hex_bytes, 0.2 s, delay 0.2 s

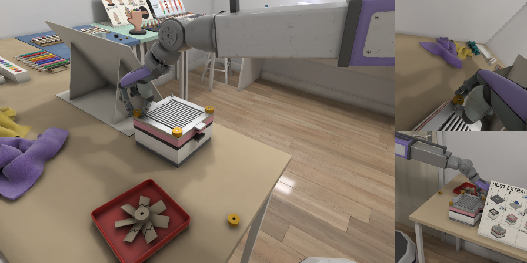R -147 340 560, 1 100 -1, -97 1 24, 16, tips 12 32 121, 24 62 123, 7 64 122, -8 29 70, -16 30 60. Base. Camera 1216, 3 58 81, 100 -5 0

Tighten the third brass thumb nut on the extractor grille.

800800800800800800FD88138087F98008008007FD7EF7FC80080A7F47FD80D7F9800800800
